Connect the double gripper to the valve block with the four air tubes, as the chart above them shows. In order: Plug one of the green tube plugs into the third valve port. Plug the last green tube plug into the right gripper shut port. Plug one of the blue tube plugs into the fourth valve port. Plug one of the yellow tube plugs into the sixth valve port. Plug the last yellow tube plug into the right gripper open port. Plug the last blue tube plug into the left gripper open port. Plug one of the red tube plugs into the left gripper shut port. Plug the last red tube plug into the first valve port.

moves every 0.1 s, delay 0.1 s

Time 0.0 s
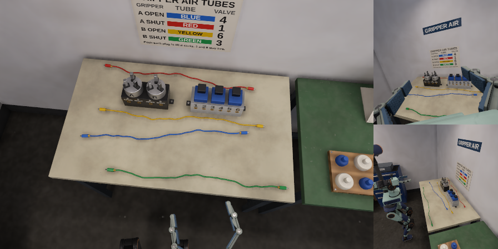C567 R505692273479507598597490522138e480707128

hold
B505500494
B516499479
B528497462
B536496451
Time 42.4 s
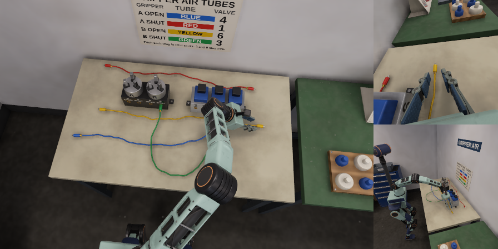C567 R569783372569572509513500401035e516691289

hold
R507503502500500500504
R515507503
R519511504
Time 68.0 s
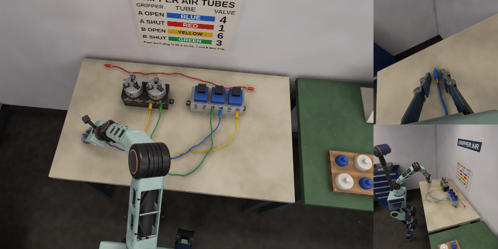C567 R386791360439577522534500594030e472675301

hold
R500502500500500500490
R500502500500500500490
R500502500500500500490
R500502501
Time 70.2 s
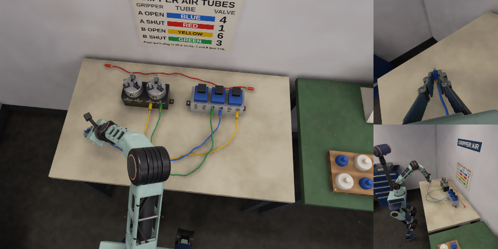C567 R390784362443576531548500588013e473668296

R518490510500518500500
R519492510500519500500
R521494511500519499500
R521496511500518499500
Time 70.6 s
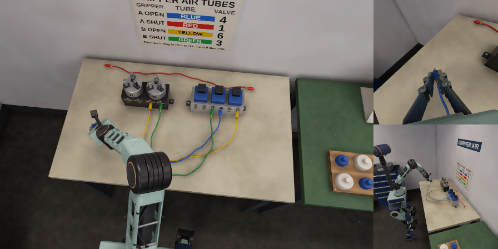C567 R399780367454576545571501571013e473663290

R521499511500518500500
R522500511500519500500e494497497
R522501511500519500500e490496498
R521500511500519500500e489497499
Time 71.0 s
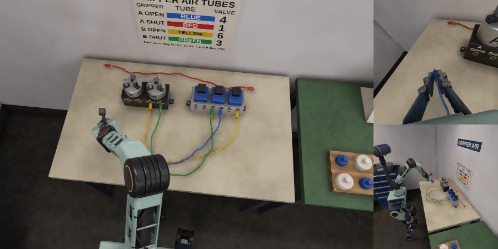C567 R408779371469577556588501548013e472661288

R521501512500518499500
R521501512500518499500
R521501512500519500500
R521502511500518500500
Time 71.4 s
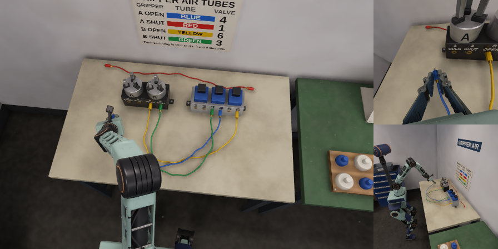C567 R416779376483577562597500526013e467661288

R519502511500516500500
R516502510500514500500
R513503511500511499500
R510503511500507499500
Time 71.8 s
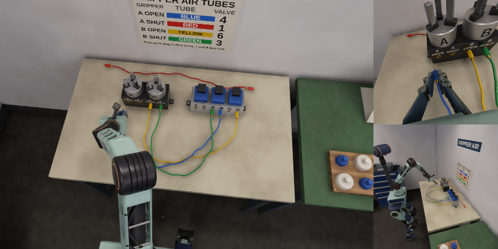C567 R426780381501577564600501498013e464662291

R506502508500504500500
R503501505
R501500502501501500500
hold
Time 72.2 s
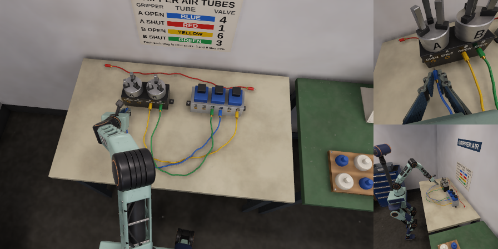C567 R429781385506577564600500490013e464664293

hold
hold
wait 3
R501500504
R502500512
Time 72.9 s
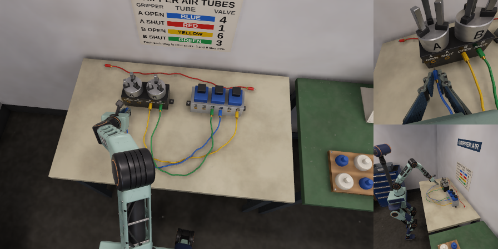C567 R429781385506576564599500490013e464664293

R502501516
R501501515
R501500512500500500500
R501499510
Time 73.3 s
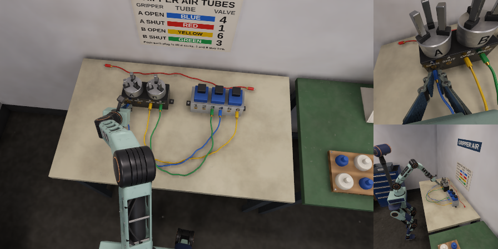C567 R430781391507577564599500490013e464667295

R501499510
R501499511
R501500510
R501500509
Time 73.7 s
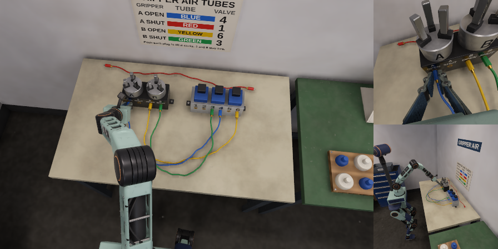C567 R430781393507577563599500490013e464668297

R501500509
hold
R501500510
hold
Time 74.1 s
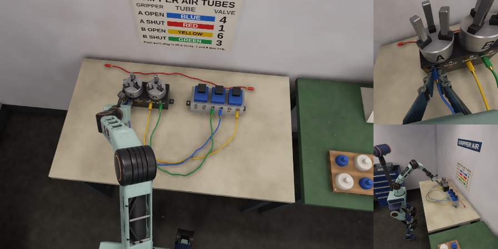C567 R430781394507578563599500490013e464669297

hold
R500501502501500500500
R500500501502500500500
R500500500
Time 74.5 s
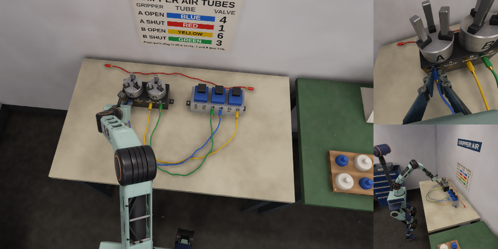C567 R430781394507578563599500489013e464668297

R500500498
hold
hold
R500499498500500500515
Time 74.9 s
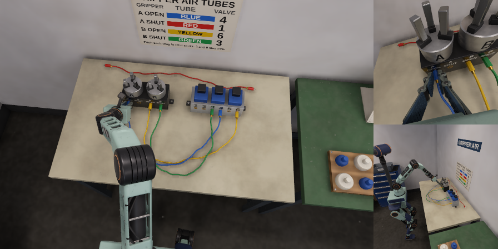C567 R430781394507577564599500490013e464668296

hold
hold
R500500500
hold
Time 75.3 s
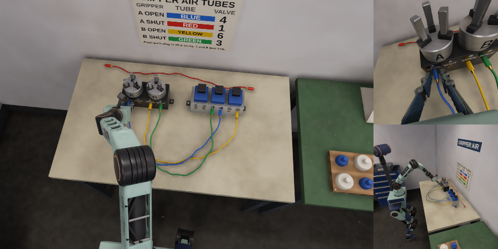C567 R430781393506577564599500490026e464668296

hold
hold
R499492494
R498482489500499500505
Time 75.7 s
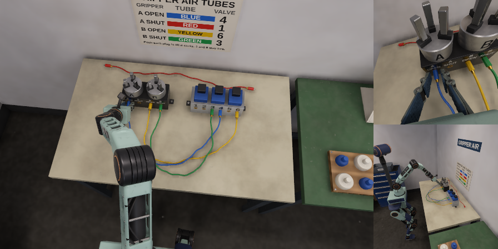C567 R430781393507577564599500490028e464668296

R496469489500494500500
R493462493499489500503
R491461498499485500500
R490463502500484500500
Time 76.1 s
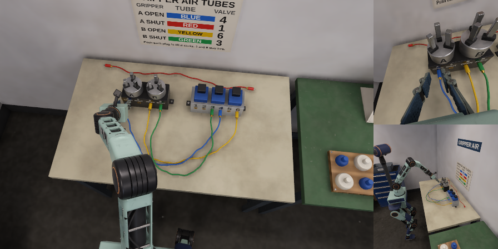C567 R427767389499577564600500501032e466660288

R491464504500484500500
R491463504500483500503
R491462504500482500500
R491464504500483500500
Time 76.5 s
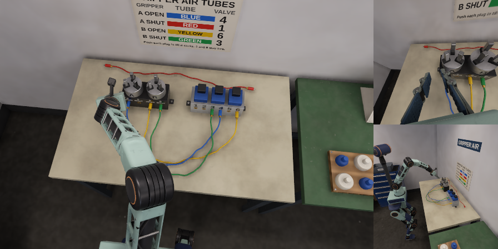C567 R424753390486577563598500522032e475657281

R493470504500486500500
R494476503500488500500
R495483502500491500500
R497488501500494501500
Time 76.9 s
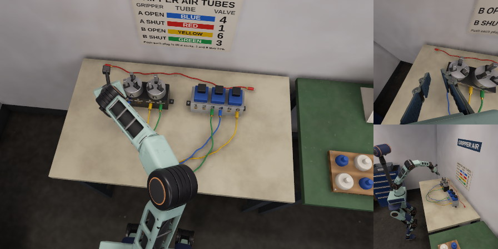C567 R420738392472577557590500544035e488661282

R498494501
hold
hold
hold
B501500500
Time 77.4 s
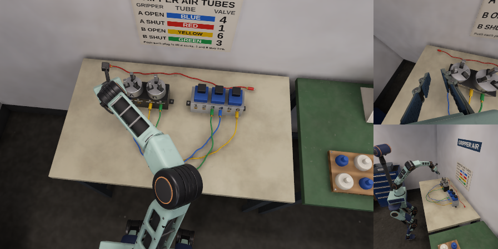C567 R419736392469577556588500547035e491663283

B509501500
B523503500
B538504500
B549505500
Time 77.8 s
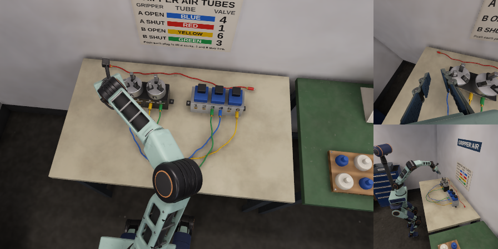C567 R419735398469576557588500547035e491663287

R500501501 B553505500
B549505500
B539504500
B525503500
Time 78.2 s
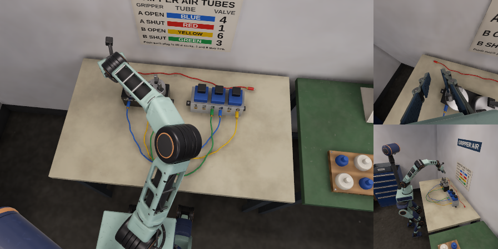C567 R420736420469577556588500547035e491663308

hold
hold
hold
hold
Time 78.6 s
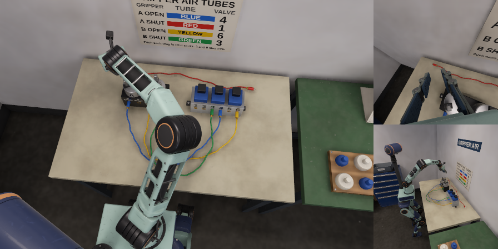C567 R419735424469577556588500547035e491663315

hold
hold
R497507506500497500500
R493516514500493500500
